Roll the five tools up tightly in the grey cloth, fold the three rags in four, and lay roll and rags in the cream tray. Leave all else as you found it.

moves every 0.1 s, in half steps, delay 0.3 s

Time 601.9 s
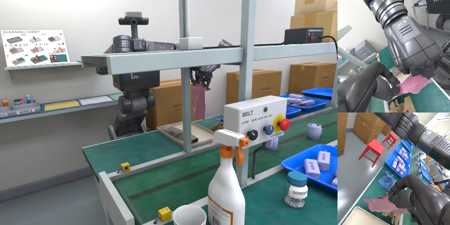C516 R536555587505599491587500549000t517542625i524553625m507550626r490543556l478542551e442499546 L547555567495600509587500549000t516469625i524454624m507455624r490457556l478458551e572527645

R505522496 L506522496
R507528495 L506528492
R505532494 L505530491
R499530493 L500530491
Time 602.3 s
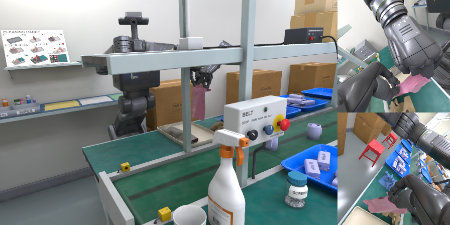C516 R536557587505599491587500549000t517542625i524553625m507550626r490543556l478542551e443501546 L548557566495600509587500549000t516469625i524454624m507455624r490457556l478458551e572528645

R489528490 L490528488
R480528487e484508487 L480526486
R471528483 L472526484
R466524483 L468524484
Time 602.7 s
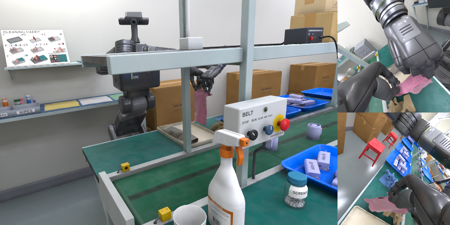C516 R537564585505599491587500549000t517542625i524553625m507550626r490543556l478542551e444505545 L549564564495599509587500549000t516469625i524454624m507455624r490457556l478458551e572531644

R464524482 L466524483
R466524483 L467522481
R464526482 L465524480e492506480
R463526481 L463524481
